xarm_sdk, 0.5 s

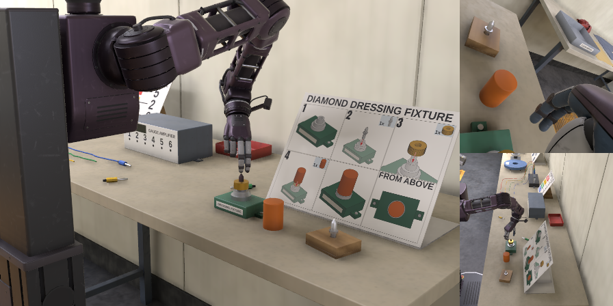R 413 -72 969, 0 0 -100, -70 -72 1, 55, tips 13 6 105, 20 73 105, 5 73 105, -8 34 56, -18 33 50. Base. Camera -509 -935 1322, 69 68 -25, 70 -71 0
arm.set_servo_cartesian([412.8, -72.5, 969.4, 179.7, 0.0, -44.1])
arm.set_gripper_position(578)
arm.move_thumb(12.6, 5.8, 104.6)
arm.move_index(20.2, 73.1, 105.4)
arm.move_middle(5.4, 73.2, 105.4)
arm.move_ring(-8.4, 34.1, 55.5)
arm.move_little(-18.0, 32.9, 50.2)
base.move(0.0, 0.0, 0.0)

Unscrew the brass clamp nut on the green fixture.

arm.set_servo_cartesian([415.4, -62.3, 968.3, 179.7, 0.1, -48.4])
arm.set_gripper_position(581)
arm.move_thumb(12.6, 5.4, 104.6)
arm.move_index(19.7, 73.3, 105.4)
arm.move_middle(5.4, 73.1, 105.4)
arm.move_ring(-8.5, 34.3, 54.7)
arm.move_little(-17.8, 33.1, 49.6)
base.move(0.2, -0.1, 0.0)
